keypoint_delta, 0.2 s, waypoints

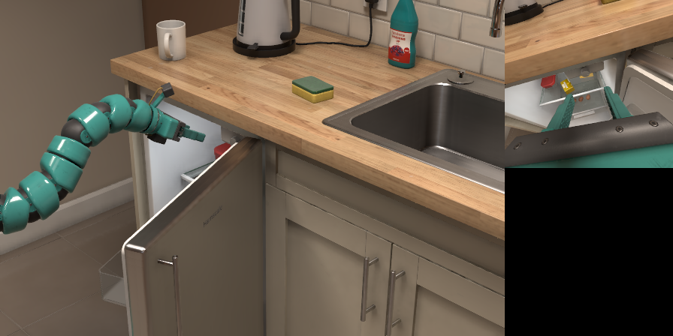R -157 847 1874, 68 50 54, 63 -1 -78, 55. Camera 1691, 0 45 89, 100 1 0

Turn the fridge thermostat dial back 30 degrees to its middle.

R509532508496466519498485522
